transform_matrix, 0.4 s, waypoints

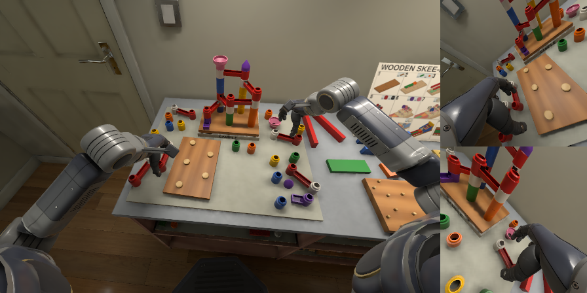R 571 -277 937, -1 0 -100, 99 13 -1, 70, tips 15 3 124, 24 87 125, 6 91 125, -10 40 66, -21 39 59. L 430 163 941, -1 0 -100, -100 10 1, 70, tips 15 -3 124, 24 -87 125, 6 -91 125, -10 -40 67, -21 -40 59. Base. Camera 108 -3 1408, 62 -3 -78, -5 -100 0
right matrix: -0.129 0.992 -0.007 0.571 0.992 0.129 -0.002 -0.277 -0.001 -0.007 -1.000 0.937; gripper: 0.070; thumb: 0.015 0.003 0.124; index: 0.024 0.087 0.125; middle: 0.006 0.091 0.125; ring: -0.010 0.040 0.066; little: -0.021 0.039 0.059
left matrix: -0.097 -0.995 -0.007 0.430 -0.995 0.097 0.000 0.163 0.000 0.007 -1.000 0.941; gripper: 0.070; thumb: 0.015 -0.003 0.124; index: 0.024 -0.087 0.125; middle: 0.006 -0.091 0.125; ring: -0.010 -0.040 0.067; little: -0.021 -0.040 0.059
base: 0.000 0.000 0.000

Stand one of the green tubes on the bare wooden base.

right matrix: -0.394 0.919 0.002 0.608 0.919 0.394 0.000 -0.342 -0.001 0.002 -1.000 0.916; gripper: 0.048; thumb: 0.015 0.015 0.124; index: 0.024 0.075 0.125; middle: 0.006 0.079 0.125; ring: -0.010 0.041 0.066; little: -0.021 0.039 0.060
left matrix: -0.337 -0.941 -0.005 0.473 -0.941 0.337 0.002 0.073 0.000 0.005 -1.000 0.929; gripper: 0.048; thumb: 0.015 -0.015 0.124; index: 0.024 -0.075 0.125; middle: 0.006 -0.078 0.125; ring: -0.010 -0.040 0.066
